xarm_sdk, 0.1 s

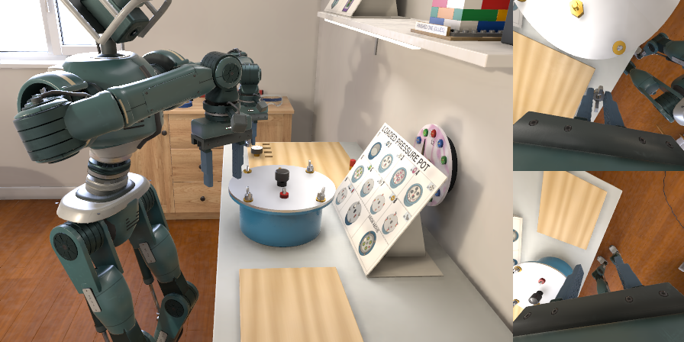R 444 -202 294, 0 0 -100, -51 -86 0, 58. L 304 268 200, -1 1 -100, -80 -59 0, 19. Base. Camera 787 -902 635, -33 86 -39, 93 37 1
right.set_servo_cartesian([443.8, -202.0, 294.3, 180.0, 0.2, -30.4])
right.set_gripper_position(446)
left.set_servo_cartesian([304.1, 268.4, 200.0, 179.9, 0.6, -53.6])
left.set_gripper_position(145)
base.move(0.0, 0.0, 0.0)

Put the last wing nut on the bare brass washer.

right.set_servo_cartesian([444.0, -202.3, 294.2, 180.0, 0.2, -30.4])
left.set_servo_cartesian([320.8, 219.5, 213.0, 179.9, 0.6, -56.1])
left.set_gripper_position(0)
base.move(0.0, 0.1, 0.0)
